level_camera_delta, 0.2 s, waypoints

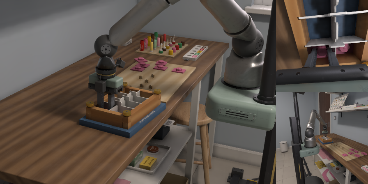R -90 588 1364, 1 100 0, 89 -1 -46, 27. Base. Camera 639, 1 36 93, 100 -4 0

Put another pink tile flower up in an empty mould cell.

R500509500500500500473
